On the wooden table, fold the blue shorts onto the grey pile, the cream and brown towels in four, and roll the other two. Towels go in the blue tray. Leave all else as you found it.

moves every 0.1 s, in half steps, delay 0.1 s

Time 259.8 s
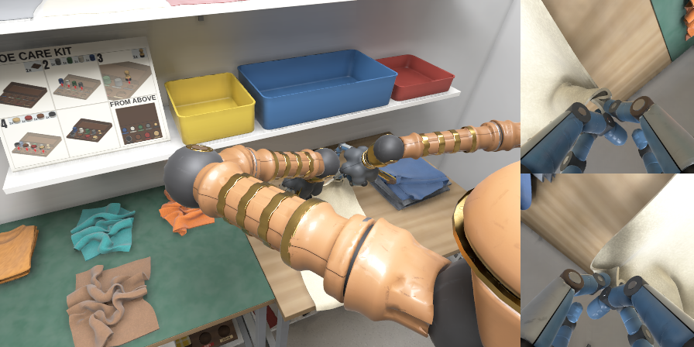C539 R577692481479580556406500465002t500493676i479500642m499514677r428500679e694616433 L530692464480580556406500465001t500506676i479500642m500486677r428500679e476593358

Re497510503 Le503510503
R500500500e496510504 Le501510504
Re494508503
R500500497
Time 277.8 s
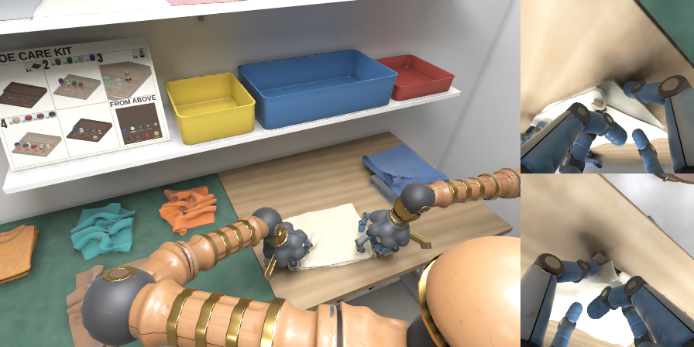C539 R594723424482597517404487475044t500465678i479500642m500529679r428500679e710648424 L531722414535589530412542477044t500545679i479500642m500481679r428500679e453618313

hold
hold
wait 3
R503500500
hold
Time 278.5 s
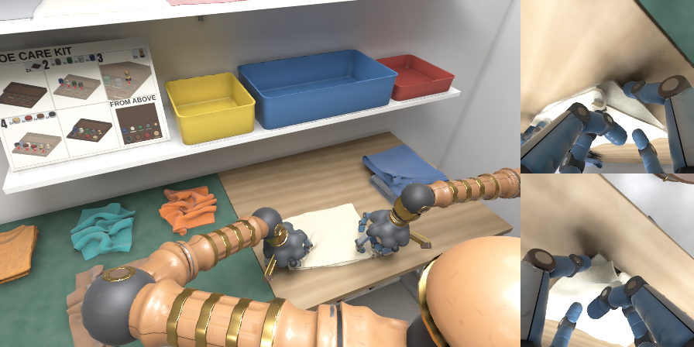C539 R594723424482597517404487475054t500455679i479500642m500529679r428500679e710648424 L531722414535589530412542477044t500545679i479500642m500481679r428500679e453618313

hold
hold
R506488500 L493492496500500503500
R508478500500500497500 L485486493498500507500
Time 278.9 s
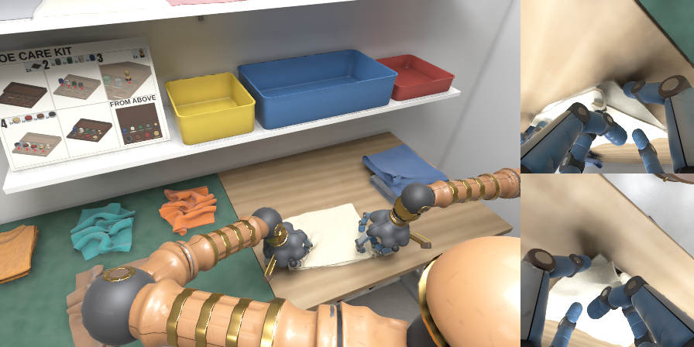C539 R594723424482597517404487475054t500455679i479500642m500529679r428500679e710648424 L531722414535589530412542477044t500545679i479500642m500481679r428500679e453618313

R511474500501500496500 L483484491497500508500
R510474502501500496500 L483486491498500507500
R511474503501500496500 L483486491498500507500
R511472503500500494500 L483480491497498508500
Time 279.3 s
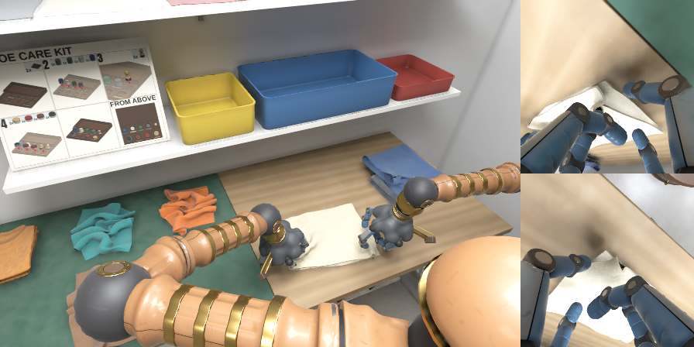C539 R596717425484597518404489475054t500455679i479500642m500529679r428500679e711645425 L526719412529591529410537477044t500545679i479500642m500481679r428500679e452614312

R514456514500498494500 L492456497494496514500
R518436527500494494500e503446520 L499430504493496518500e508428545
R519428531500492494500e501462513 L506420509493494521500e515416555
R519426531500494494500e501446516 L506420509491494523500
